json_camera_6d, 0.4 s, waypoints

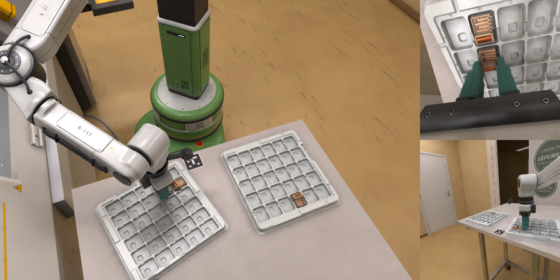R -138 140 905, -1 58 81, 57 67 -47, 25. Camera 856, 1 -58 -82
{"arm": {"position": [-0.138, 0.140, 0.905], "rotation": [0.818, -0.463, 0.340, 0.575, 0.670, -0.471], "gripper": 0.025}}

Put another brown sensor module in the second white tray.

{"arm": {"position": [-0.138, 0.145, 0.912], "rotation": [0.819, -0.463, 0.339, 0.574, 0.670, -0.472], "gripper": 0.000}}
